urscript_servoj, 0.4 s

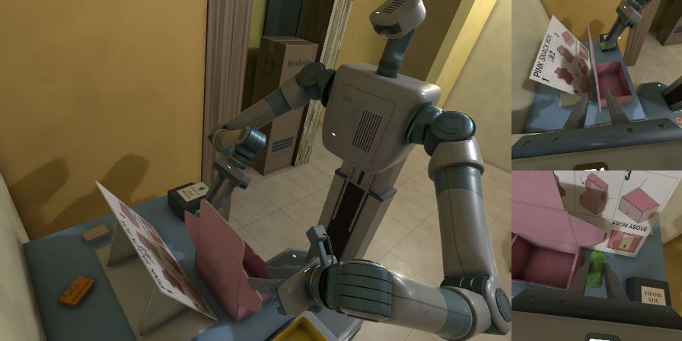R joints 38 33 -50 133 -155 105 59, 570 -160 963, 58 3 -82, 5 -100 0, 33. L joints 53 38 -35 89 -84 90 -52, 653 176 1062, 0 -71 -70, -100 0 0, 40. Torso joints 787. Base. Camera 973 424 1595, -59 -59 -55, -76 64 13
servoj([0.6719, 0.5764, -0.8784, 2.3151, -2.7125, 1.8348, 1.0365]) # right
rq_move(189) # right
servoj([0.9280, 0.6610, -0.6070, 1.5574, -1.4696, 1.5668, -0.8997]) # left
rq_move(176) # left
set_torso([0.787])
set_base([0.000, 0.000, 0.0000])

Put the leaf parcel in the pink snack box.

servoj([0.8794, 0.4853, -1.1436, 2.1872, -2.5767, 1.6484, 0.9799]) # right
rq_move(255) # right
servoj([0.9269, 0.6618, -0.6064, 1.5587, -1.4691, 1.5663, -0.8998]) # left
set_base([0.000, 0.000, -0.0003])
